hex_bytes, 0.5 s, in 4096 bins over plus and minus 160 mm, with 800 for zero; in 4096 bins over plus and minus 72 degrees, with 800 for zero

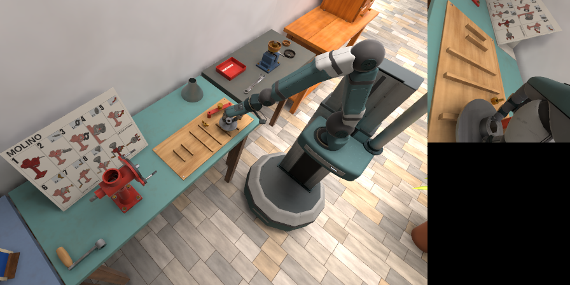R 155 882 718, -10 97 23, -99 -8 -9, 11, tips 15 29 124, 16 66 125, 7 43 70. Base. Camera 944, 8 83 55, 100 -9 0

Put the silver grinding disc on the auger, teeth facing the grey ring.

A66C4A58B767A8EA9AFFC7F28097FD8008008008018017CD800800800
